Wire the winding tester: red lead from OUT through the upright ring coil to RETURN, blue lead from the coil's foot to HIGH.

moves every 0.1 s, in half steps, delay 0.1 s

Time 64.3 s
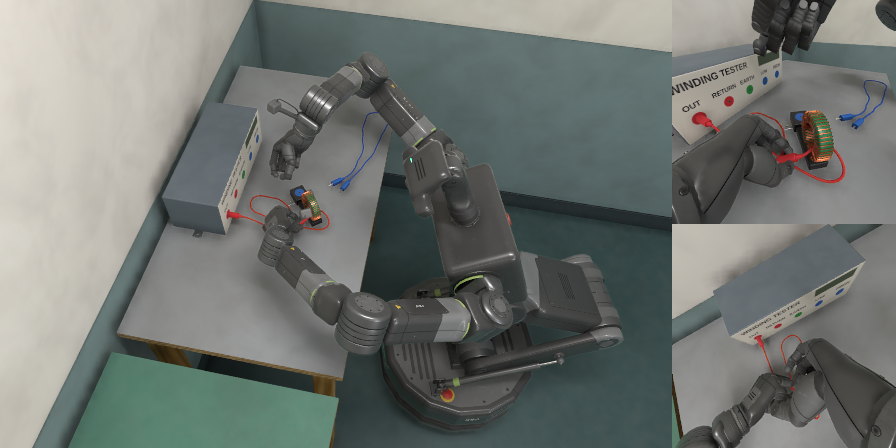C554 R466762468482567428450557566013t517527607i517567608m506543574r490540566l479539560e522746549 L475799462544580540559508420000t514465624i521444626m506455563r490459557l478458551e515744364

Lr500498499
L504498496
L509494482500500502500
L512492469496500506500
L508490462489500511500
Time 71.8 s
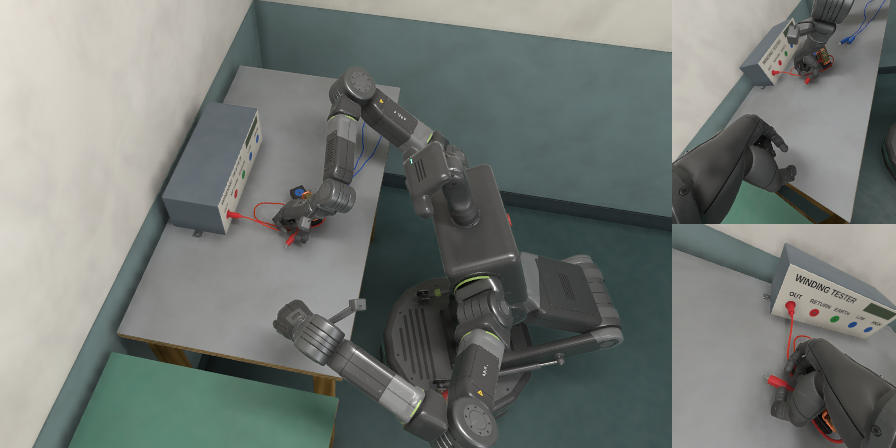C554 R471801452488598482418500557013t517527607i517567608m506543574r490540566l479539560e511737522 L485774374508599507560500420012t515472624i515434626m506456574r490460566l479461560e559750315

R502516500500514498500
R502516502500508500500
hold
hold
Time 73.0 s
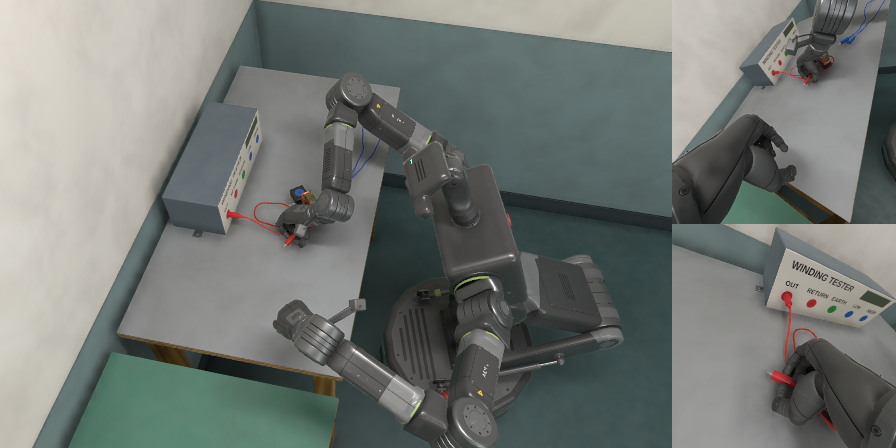C554 R472805452487598484422500563004t518532607i519559609m506543574r490540566l479539560e509738519 L485774374508599507560500420012t515472624i515434626m506456574r490460566l479461560e559750315

Rt500502499i500497498
Rt500508496i501491495m500500498r500501498l500500498
Rt501514492i502487491m500500497r500500497l501500497
Rt502515492i503486491m500500497r500500497
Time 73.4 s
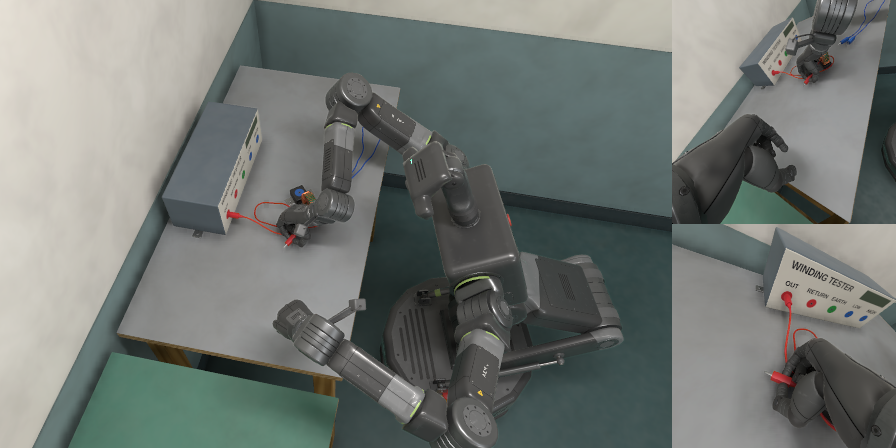C554 R472805452487598484422500563001t517534606i519556608m506543572r490540564l479539558e509738519 L485774374508599507560500420012t515472624i515434626m506456574r490460566l479461560e559750315

Rm500500497r500500497l501501497
Rm500500497r500500497
Rm500500497r500500497l500500498
Rm500500497r500500497l500500498
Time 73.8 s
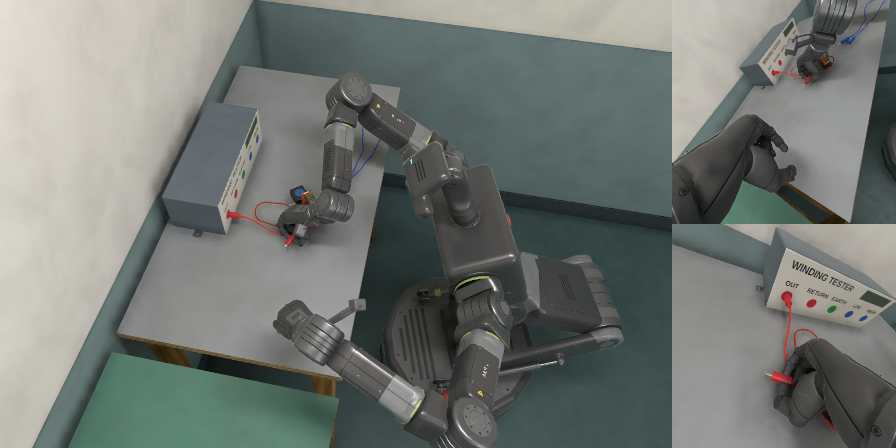C554 R472805452487598484422500563000t517534606i519556608m506543568r490540561l479540555e509738519 L485774374508599507560500420012t515472624i515434626m506456574r490460566l479461560e559750315

R498488504500502500500
R494472506i503486492m500500497r500501497l500501498
R485452511496508502500
R477440517492518506500
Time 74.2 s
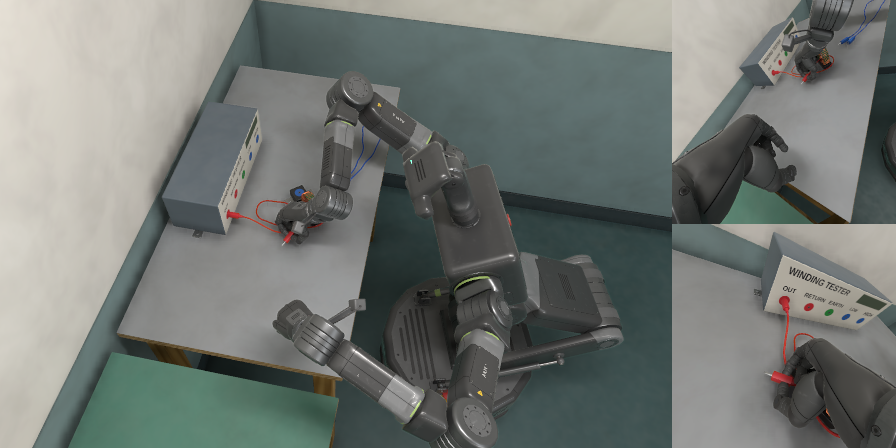C554 R470801452487598484423500564000t517534606i518556608m506543565r490541558l479540553e510737520 L485774374508599507560500420012t515472624i515434626m506456574r490460566l479461560e559750315

R473442523490528507500m500501498r500501499l500501498
R475454523490532507500
R479466521490532507500
R481476519490532507500m500501499r499501499e504490492
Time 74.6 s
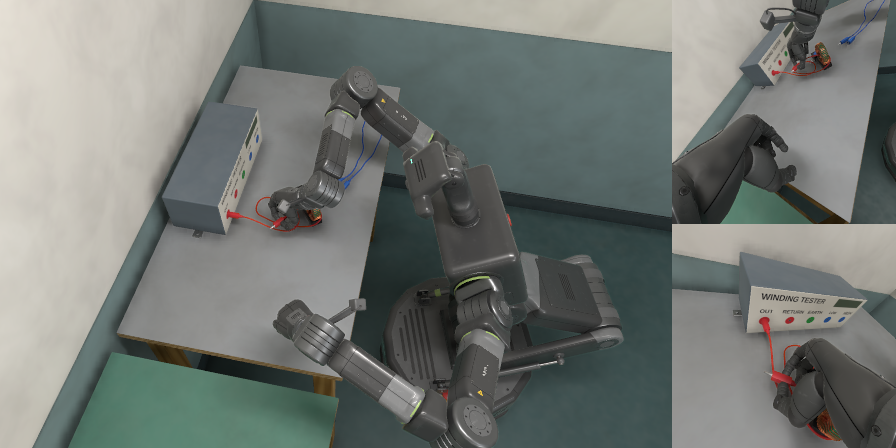C554 R464790456478596480438502578001t517534606i518556608m506544563r490542557l478542551e512735521 L485774374508599507560500420012t515472624i515434626m506456574r490460566l479461560e559750315

R483484521490534507500
R483486523490534507500
R485490525490534507500
R487494525488532507500
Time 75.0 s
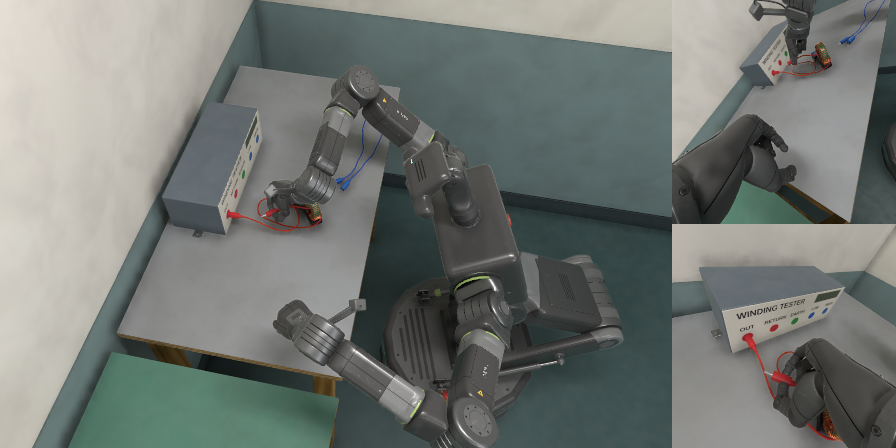C554 R460787461468593480459506591001t517534606i518556608m506545562r490542556l478542551e513733520 L485774374508599507560500420012t515472624i515434626m506456574r490460566l479461560e559750315

R487498525488532507500
R486502527490532505500
R486504527490534505500
R484508529490534507500
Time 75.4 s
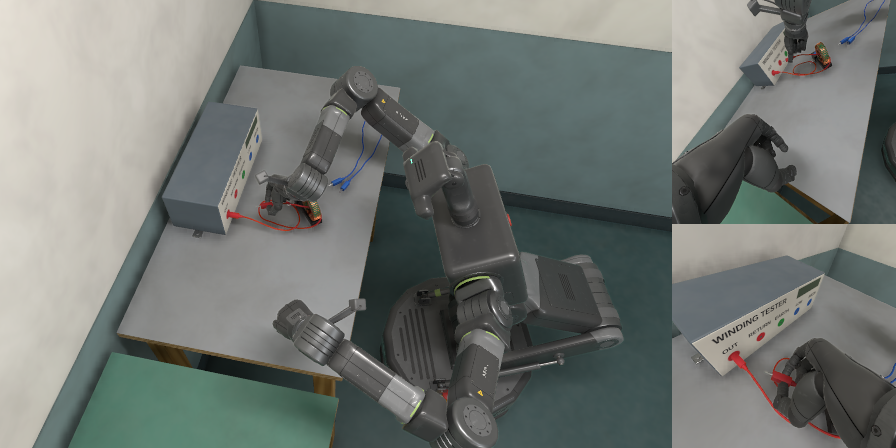C554 R456787466459589481482513598001t517534606i518556608m506545562r490542556l478542551e513734521 L485774374508599507560500420012t515472624i515434626m506456574r490460566l479461560e559750315

R484512533490534507500
R482516537490532507500
R476522539490530507500
R468530540490530507500
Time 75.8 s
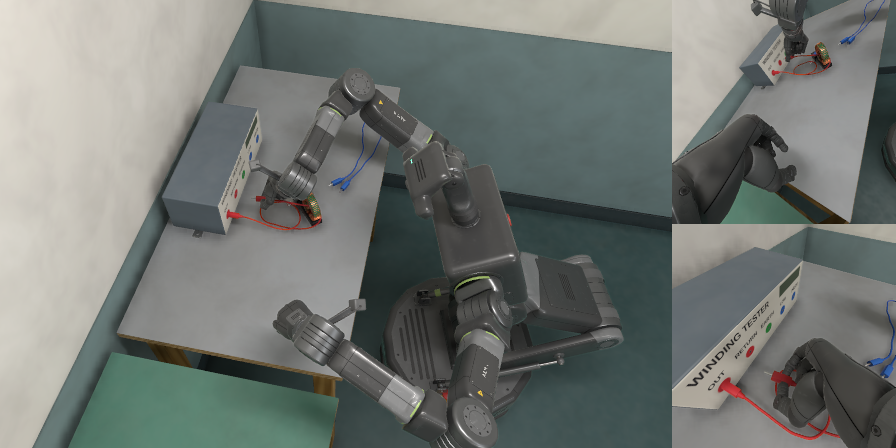C554 R452790473450585486506520598001t517534606i518556608m506545562r490542556l478542551e511737522 L485774374508599507560500420012t515472624i515434626m506456574r490460566l479461560e559750315

R464532538492524506500
R464526528e490516499
R475514515
R492504506500500500500
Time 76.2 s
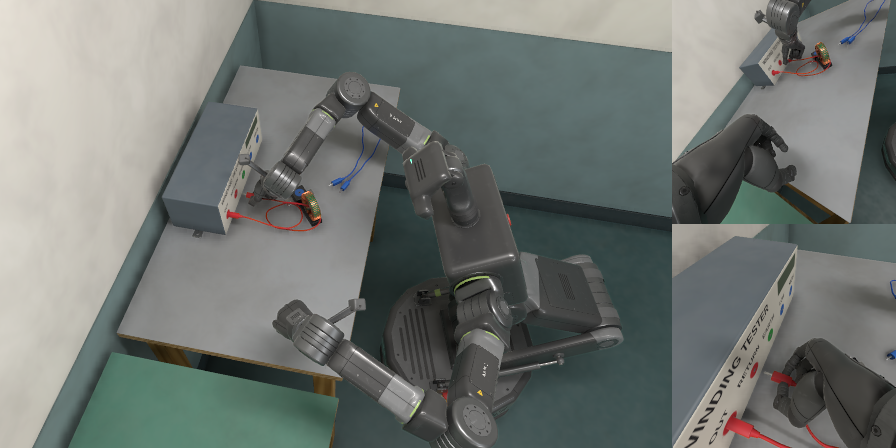C554 R443797480446583489518525595001t517534606i518556608m506545562r490542556l478542551e509742524 L485774374508599507560500420012t515472624i515434626m506456574r490460566l479461560e559750315

R500500502
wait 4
R502498500
hold
hold
hold
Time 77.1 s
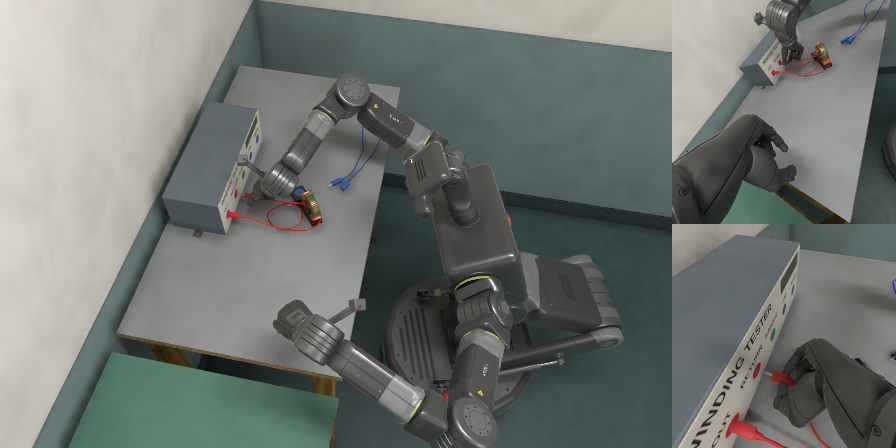C554 R443797480446583489519525595001t517534606i518556608m506545562r490542556l478542551e509742523 L485774374508599507560500420012t515472624i515434626m506456574r490460566l479461560e559750315

R500496502
R496496502498498500500
R494496504498496498500
R492496504500494498500
R492496504
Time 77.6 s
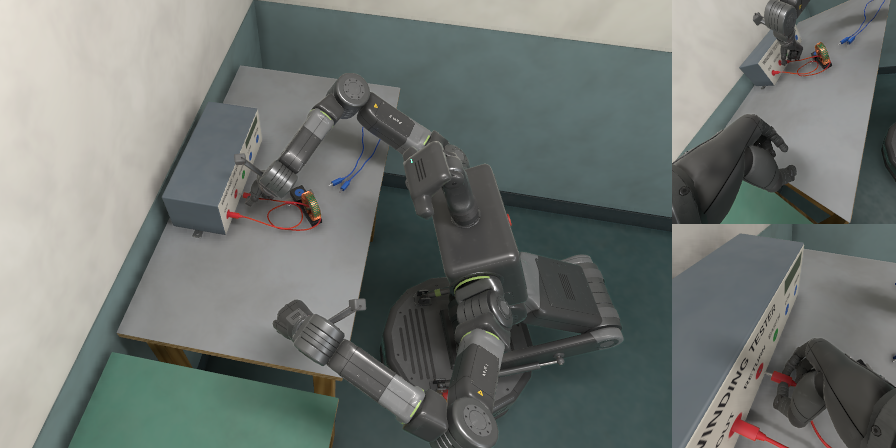C554 R441797480447584487516525595001t517534606i518556608m506545562r490542556l478542551e509742524 L485774374508599507560500420012t515472624i515434626m506456574r490460566l479461560e559750315

R492496504
R492498504
R490498503
R488498505
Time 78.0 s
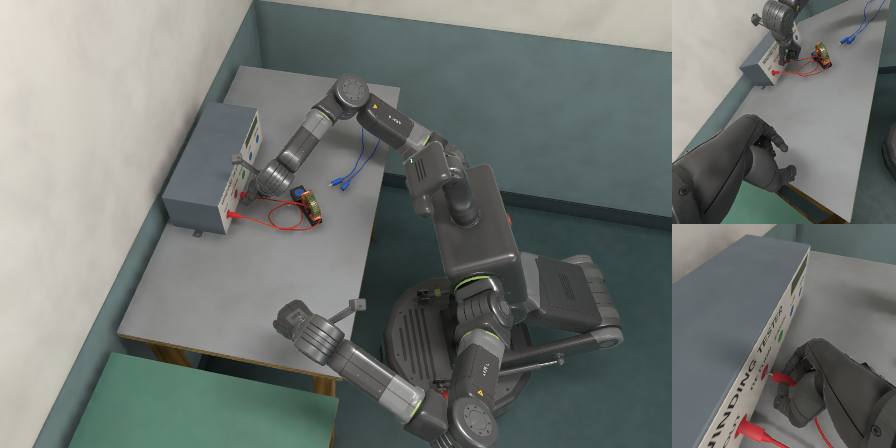C554 R440797480447584487516525596001t517535606i518556608m506545562r490542556l478542551e508742523 L485774374508599507560500420012t515472624i515434626m506456574r490460566l479461560e559750315

R486498505
R482498505
R500500502
hold
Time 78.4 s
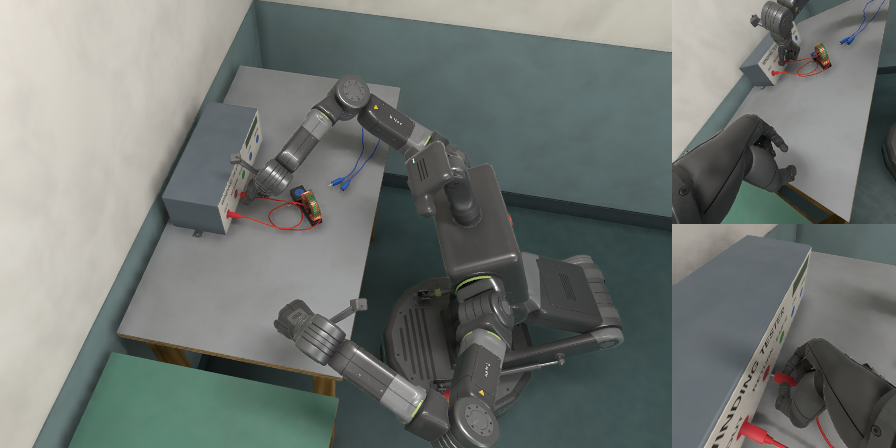C554 R439796481447584487516525596001t515535605i518557608m506545562r490542556l478542551e508743523 L486774374508599507560501420012t515472624i515434626m506456574r490460566l479461560e559750315

hold
hold
hold
hold
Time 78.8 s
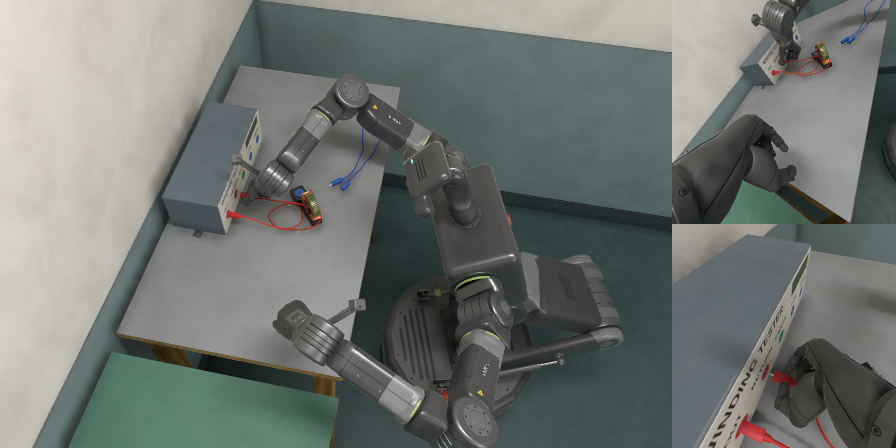C554 R440797480447584487516525596001t516535606i518556608m506545562r490542556l478542551e508743523 L485774374508599507560500420012t515472624i515434626m506456574r490460566l479461560e559750315

hold
R508498502
R516496501
R516498501
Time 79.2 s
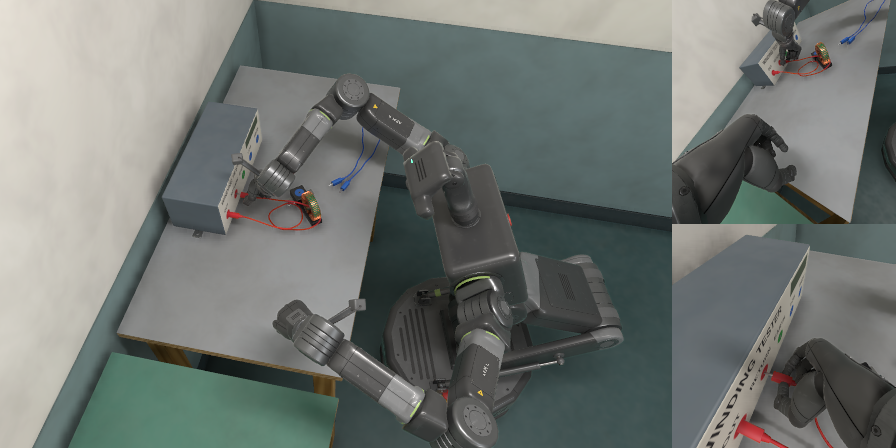C554 R441797480447584487516525596001t517535606i518556608m506545562r490542556l478542551e508742524 L485774374508599507560500420012t515472624i515434626m506456574r490460566l479461560e559750315

hold
hold
hold
R502498502498498498500t501514493r500501500
R500498502498500494500
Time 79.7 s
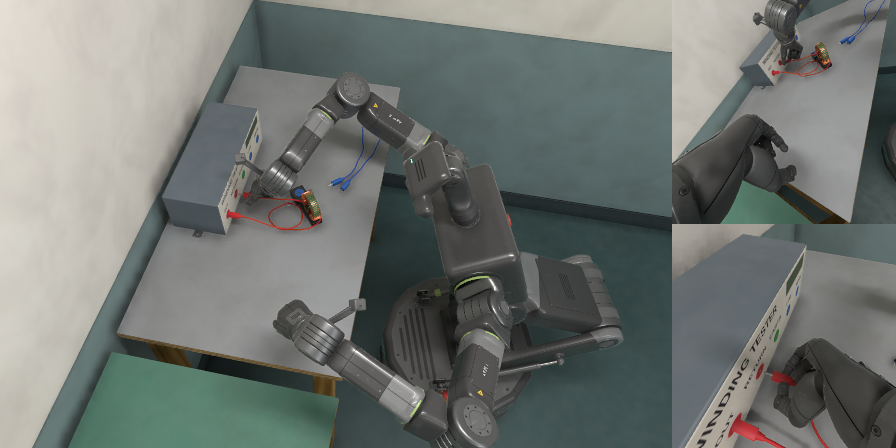C554 R442797480447584487516525596001t517535606i518556608m506545562r490542556l478542551e509742524 L485774374508599507560500420012t515472624i515434626m506456574r490460566l479461560e559750315

R498496502499504488500
R496496500497506486500
R496498502497504486500
R494500504498502492500
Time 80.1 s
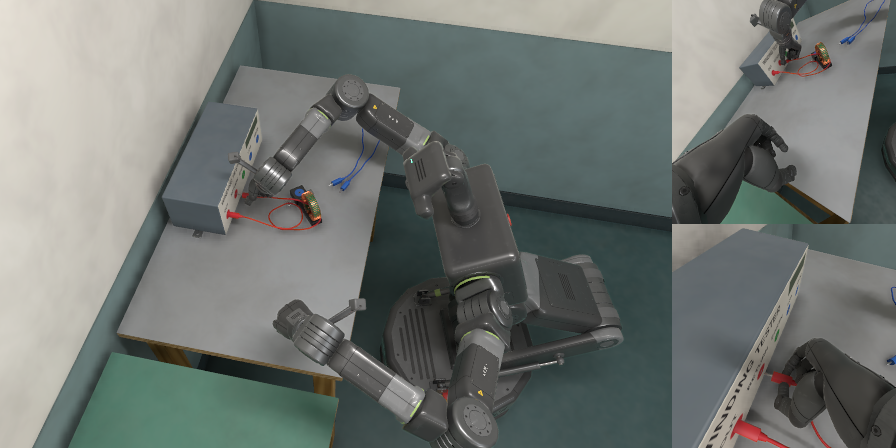C554 R441796480454588486520525595001t516535606i518556608m506545562r490543556l478542551e507743522 L485774374508599507560500420012t515472624i515434626m506456574r490460566l479461560e559750315

R492498504
R492498504
R492498504
R490498503
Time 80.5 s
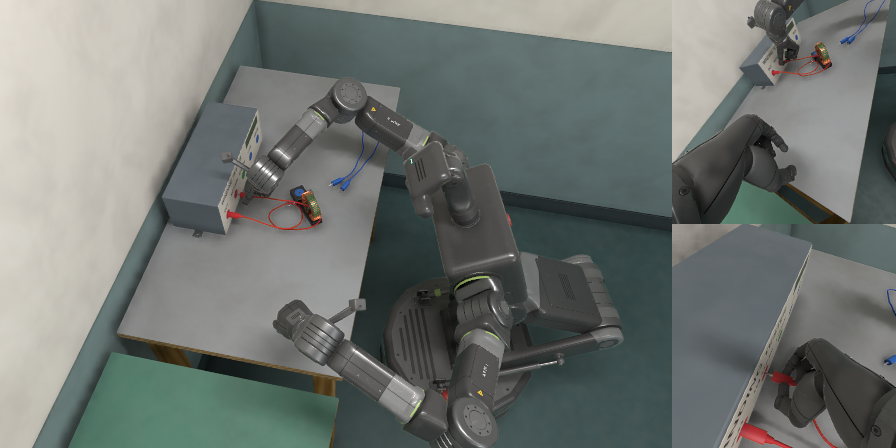C554 R440797481456589486521525594001t516535606i518556608m506545562r490543556l478542551e507744521 L485774374508599507560500420012t515472624i515434626m506456574r490460566l479461560e559750315

R488498503
R486498503
R502498502
hold
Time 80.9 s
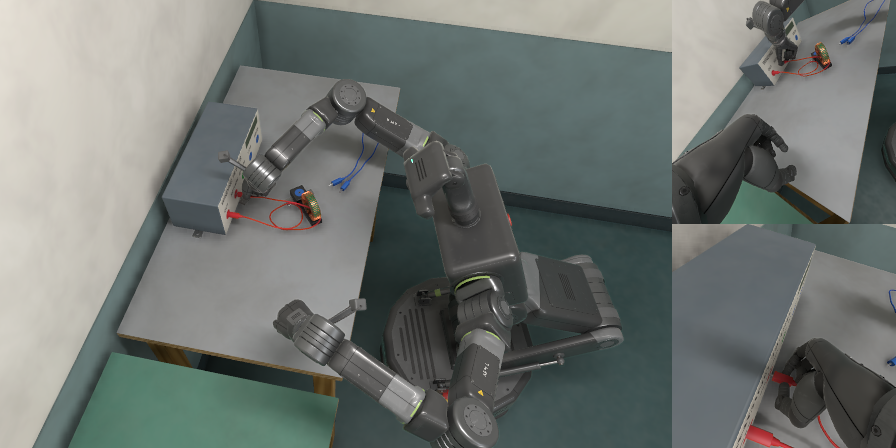C554 R438796481456589486522525594001t515535606i518557608m506545562r490543556l478542551e506744520 L485774374508599507560500420012t515472624i515434626m506456574r490460566l479461560e559750315

hold
R502498500
hold
hold
hold
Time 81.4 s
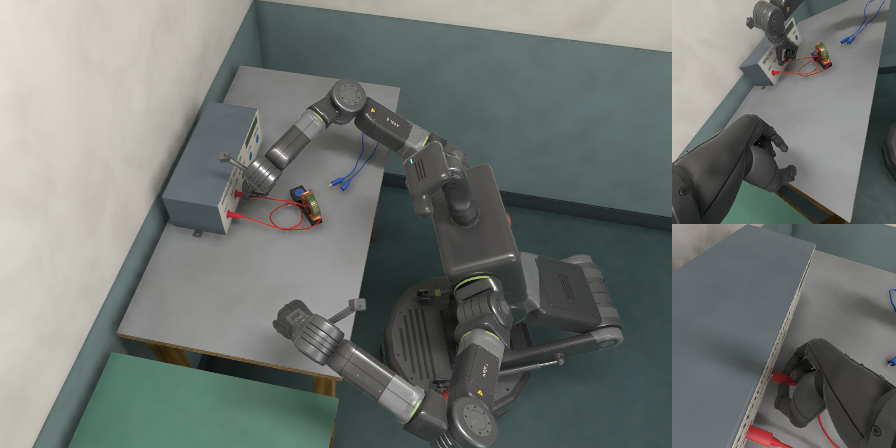C554 R438797481456589486521525594001t516535606i518556608m506545562r490543556l478542551e506744520 L485774374508599507560500420012t515472624i515434626m506456574r490460566l479461560e559750315

R500498502
R496498502
R492498502
R488498503
R486498503
R484498503
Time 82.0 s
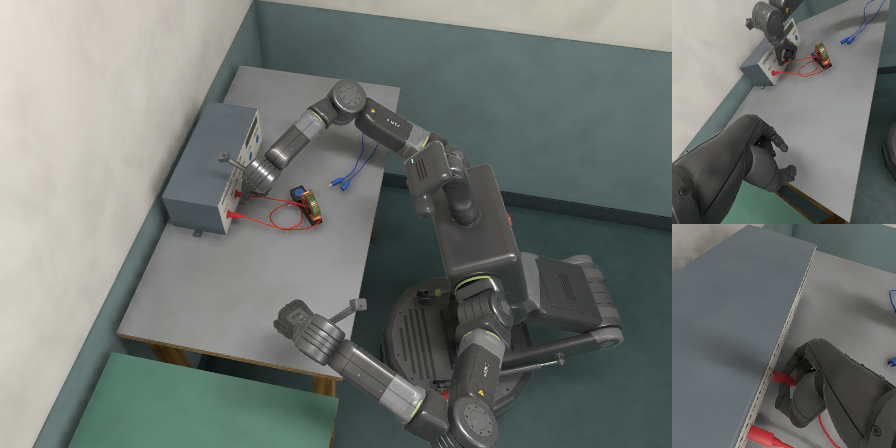C554 R438796481456589486522525594001t515535606i518557608m506545562r490543556l478542551e506744520 L485774374508599507560500420012t515472624i515434626m506456574r490460566l479461560e559750315

R482500503
R482498503
R486498503
R486498503
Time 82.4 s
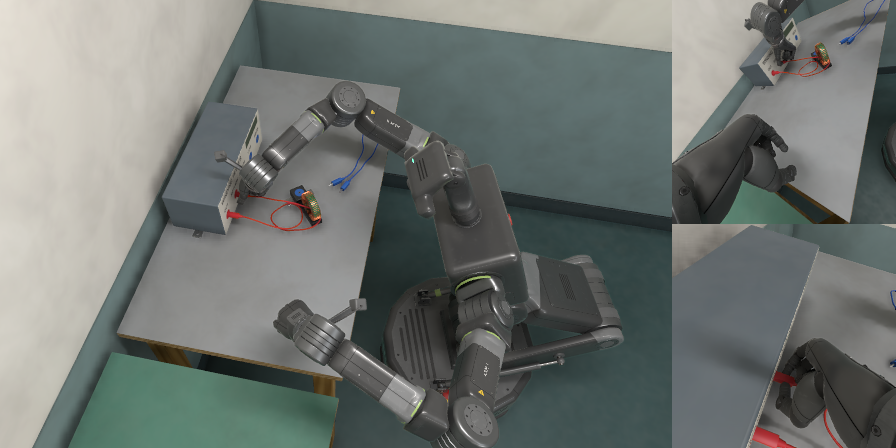C554 R436796481457589487522525594001t514536605i518557608m506545562r490543556l478542551e505745519 L486774374508599507560500420012t515472624i515434626m506456574r490460566l479461560e559750315

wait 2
R490498503t503509496i502489494
R492498504t501503499i501496499
R494498504t500499500i500500501
R498498504t500498500i500501500
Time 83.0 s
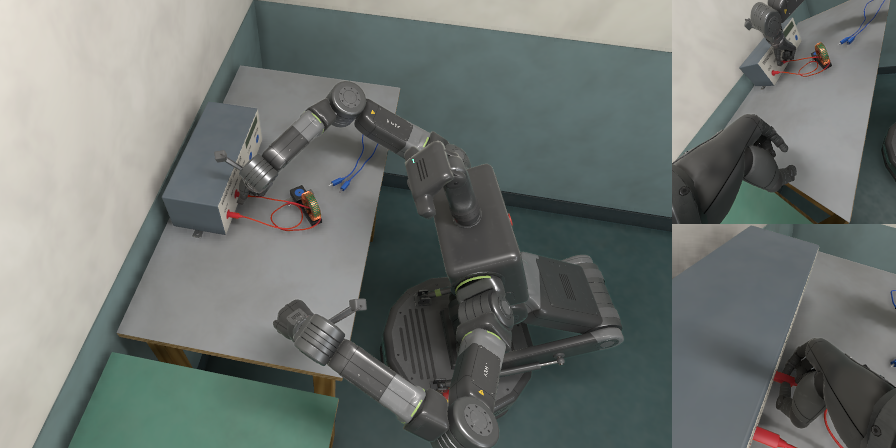C554 R436796481456589487522525594001t514535605i518558608m506545562r490543556l478542551e505745519 L485774374508599507560500420012t515472624i515434626m506456574r490460566l479461560e558750315

R502500502t501497501i500501500
R506496504t501497501i500502499
R516480509t501494501i499507499m500499502r500499502l500499501
R523460515t501493502i499507499m500499507r500498503l500499503
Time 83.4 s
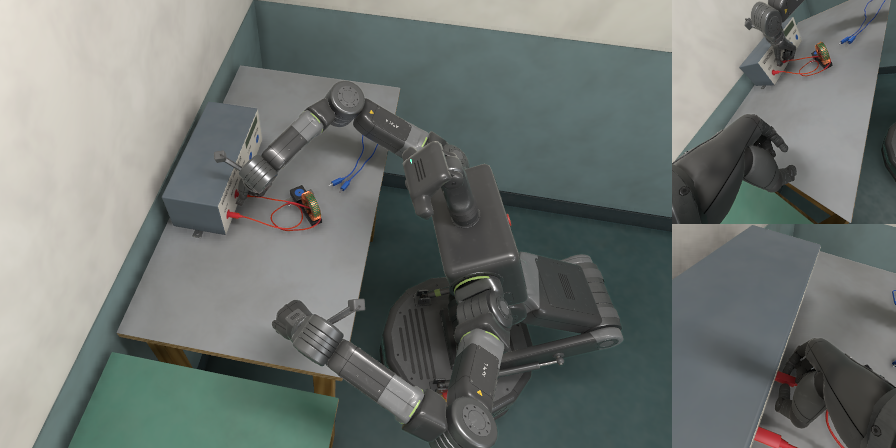C554 R436797481456589486521525594005t514533606i518560609m506545562r490543556l478542551e506745519 L485774374508599507560500420012t515472624i515434626m506456574r490460566l479461560e559750315

R530444534t502496500m500498507r500497505l501498506
R533438550t502500500i500501500m500499507r500499506
R528450546m500500505l500499502
R520466533t501501500m500500504r500500504l500500502
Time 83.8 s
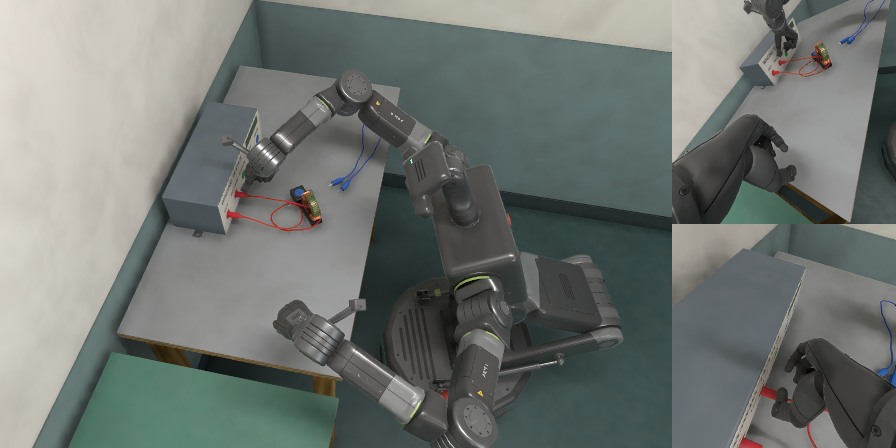C554 R442786488456589486521525594013t516527606i517567608m506543570r490540561l479539556e511740526 L485774374508599507560500420012t515472624i515434626m506456574r490460566l479461560e559750315

R511482517r500500502
Rr500500502
Rr500500501l501500502
hold
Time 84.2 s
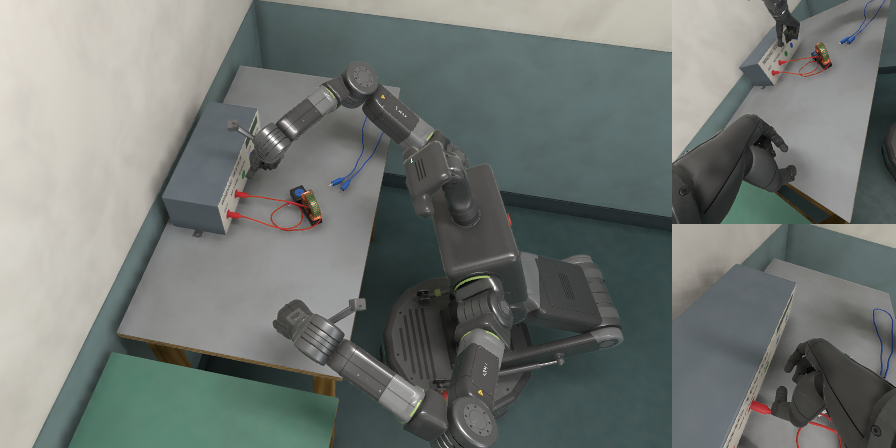C554 R444781492456589486521525594012t517528606i517566608m506543574r490541565l478539558e514738530 L485774374508599507560500420012t515472624i515434626m506456574r490460566l479461560e559750315

R502498502
B496495502
B490486506
B483476511
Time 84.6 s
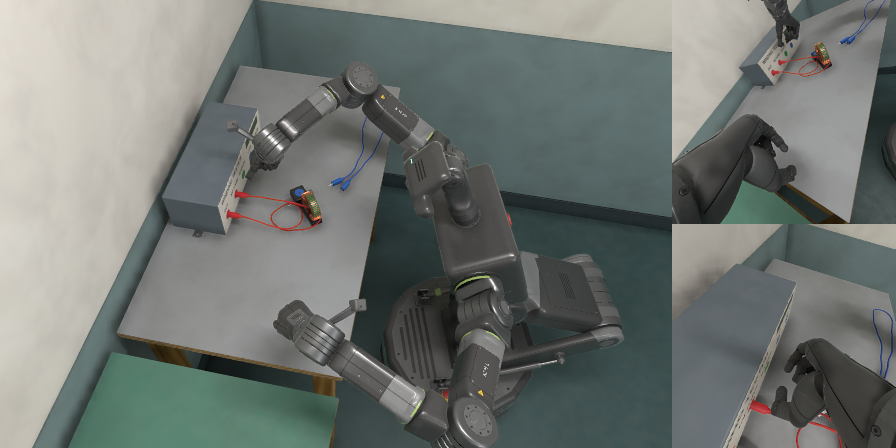C554 R444782492456589486521525595012t517528606i517566608m506543574r490540566l479539559e514738531 L486775374508599507561500421012t515472624i515434626m506456574r490460566l479461560e560750316

B476468515
B471460518
B467454521
B464450523
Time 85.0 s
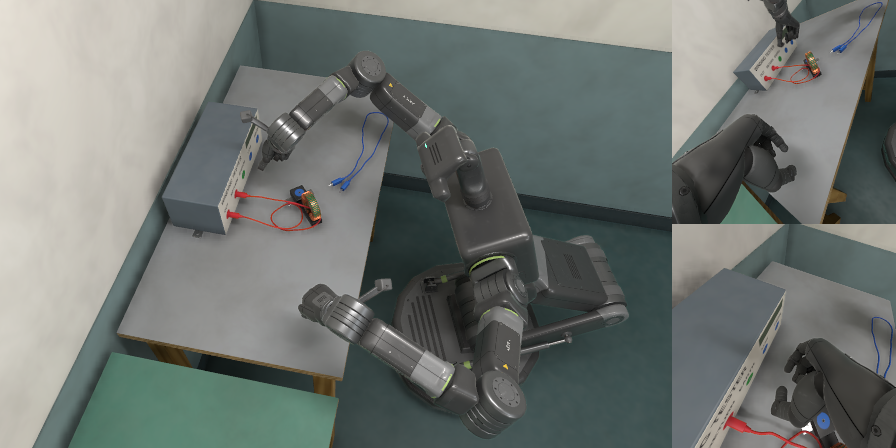C554 R452781501457589484516525595012t517528606i517566608m506543574r490540566l479539559e519738541 L500774386508599507565500424012t515472624i515434626m506456574r490460566l479461560e574749328

B463448524
B463448524
B464450523
B467454521
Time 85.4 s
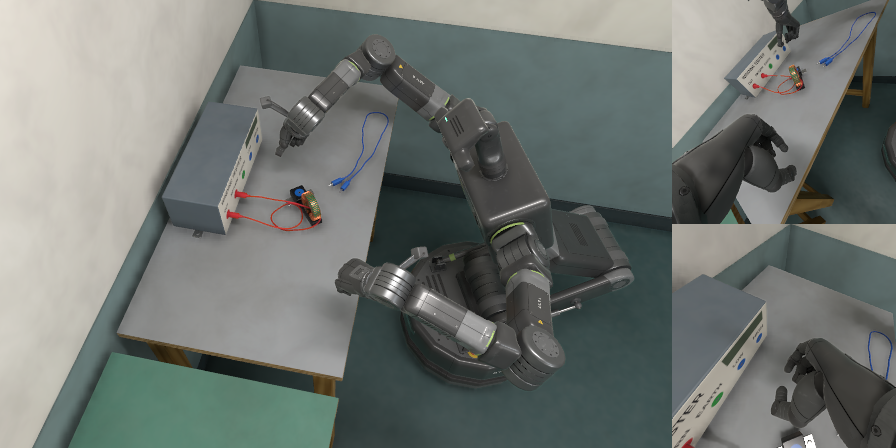C554 R462781514458589481509525596012t517528606i517566608m506543574r490540566l479539559e526738558 L518774402507599507570500429012t515472624i515434626m506456574r490460566l479461560e596750350

B471460518
B475467515
B481475512
B489484508
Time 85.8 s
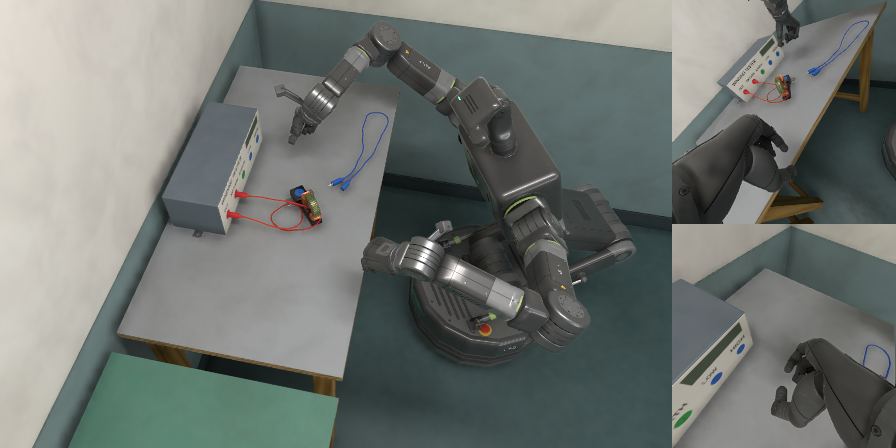C554 R469782524459589478504525597012t517528606i517566608m506543574r490540566l479539559e531739572 L531774415507599508574500432012t515472624i515434626m506456574r490460566l479461560e612750369

hold
hold
hold
hold
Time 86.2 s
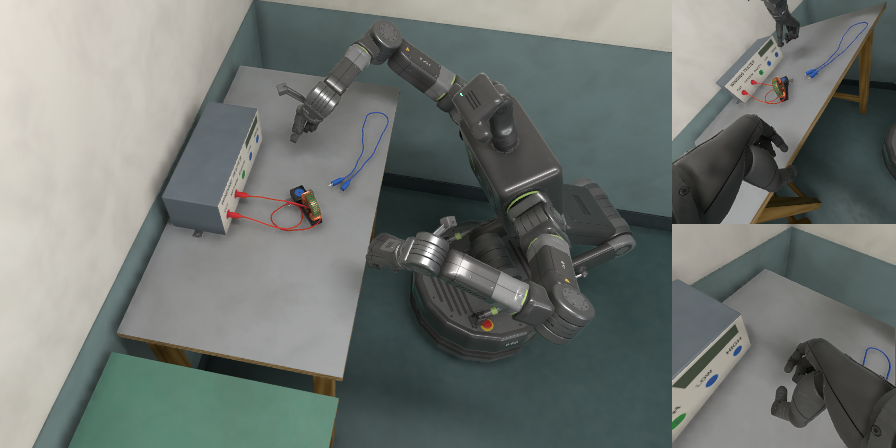C554 R470782524460589478503525597012t517528606i517566608m506543574r490540566l479539559e531739575 L532775416507599508574500433012t515472624i515434626m506456574r490460566l479461560e616750373

hold
hold
hold
hold
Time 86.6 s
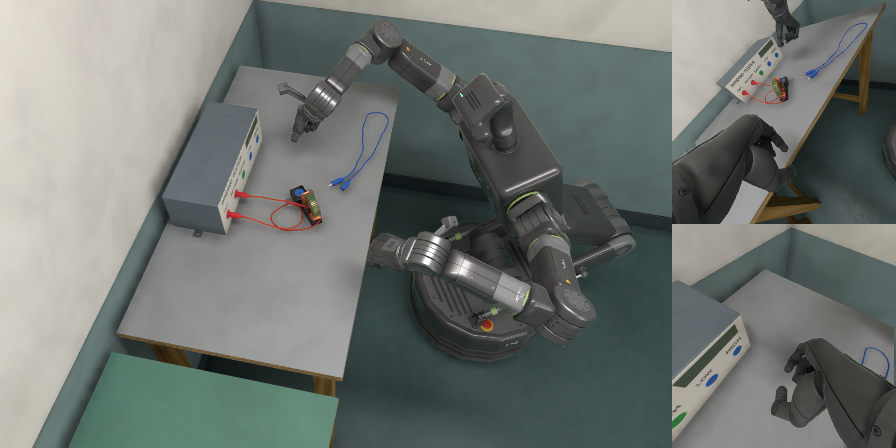C554 R470781525459589478503525597012t517528606i517566608m506543574r490540566l479539559e532738575 L533774417507599508574500433012t515472624i515434626m506456574r490460566l479461560e616750373

hold
hold
R517504491t500497500i500503500
R533510478500498500500t500491501i499508500
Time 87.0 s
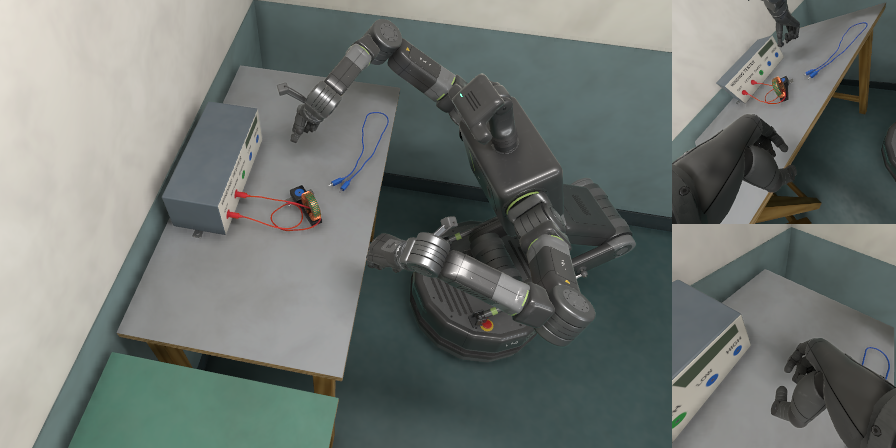C554 R471782524459589478503525597012t517528606i517567608m506543574r490540566l479539559e532738575 L533774417507599508574500433012t515472624i515434626m506456574r490460566l479461560e616750373

R550512463502488502500t499487503i498513502
R561510453504478504500t498488505i498512505
R557506455504470504500t498492504
R548500463506468504500
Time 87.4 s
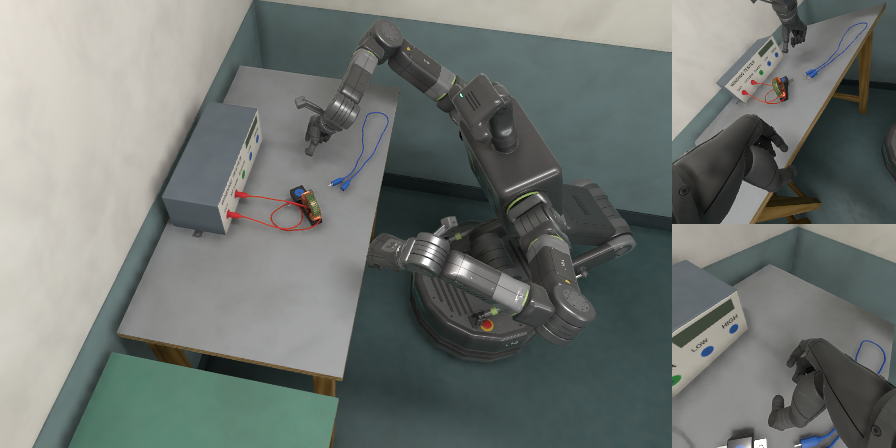C554 R481784516460588476492523597032t516515610i515580612m506543574r490540566l479539559e532738574 L533774417507599508574500433012t515472624i515434626m506456574r490460566l479461560e616750373

R540496472506466504500
R537496474506464504500
R535496478504466504500
R533494480506466504500
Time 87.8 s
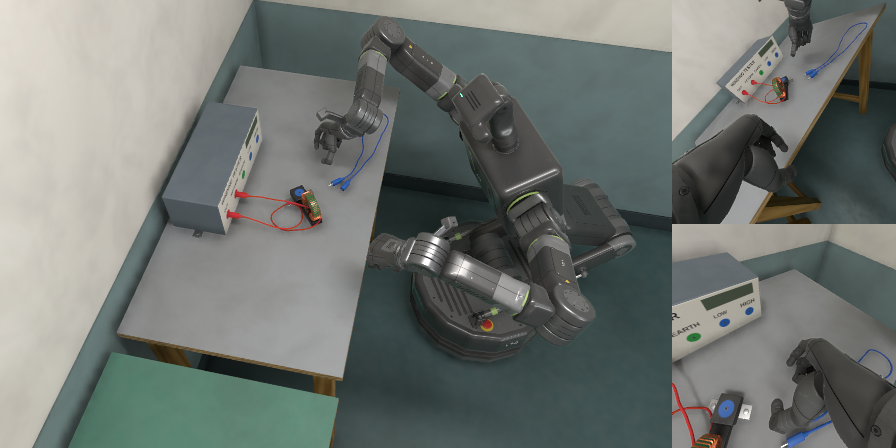C554 R490784508464588470466518592035t515512612i515581613m506543574r490540566l479539559e533736575 L533774417507599508574500433012t515472624i515434626m506456574r490460566l479461560e616750373

R531494484506466504500e509492511
R529496484506466504500
R529498486506466504500
R529498488506464504500
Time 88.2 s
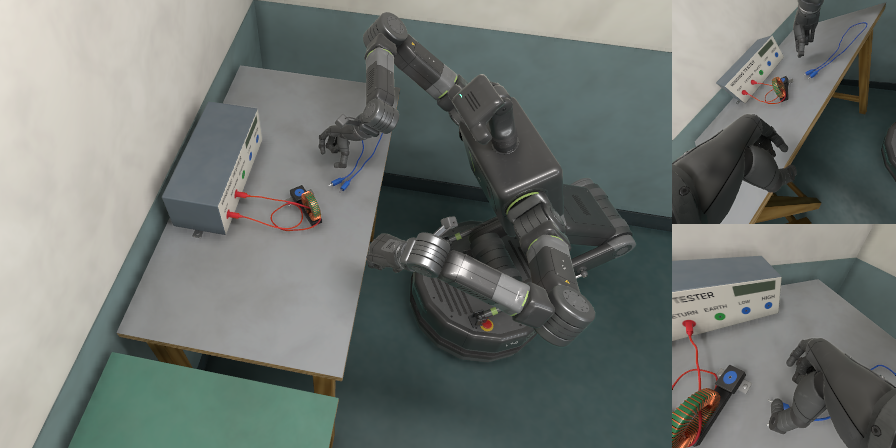C554 R497784504470589465441512580035t515512612i515581613m506543574r490540566l479539559e535735578 L533774417507599508574500433012t515472624i515434626m506456574r490460566l479461560e616750373

R529498490504464504500
R529500490504466504500
R529502490506466504500
R529506490506466504500
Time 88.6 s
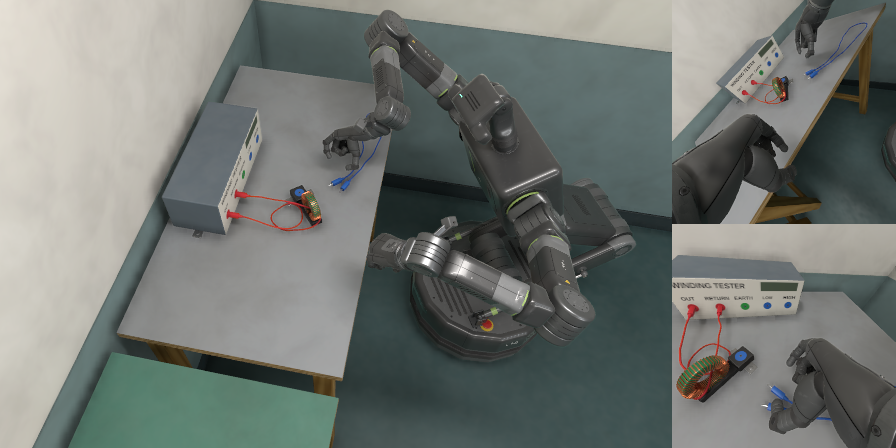C554 R503784501476589461424507564035t515512612i515581613m506543574r490540566l479539559e536735581 L533774417507599508574500433012t515472624i515434626m506456574r490460566l479461560e616750373

R528510494506466504500e503508520
R528516494506466504500e503508520
R530528494504468504500
R528542494504472504500
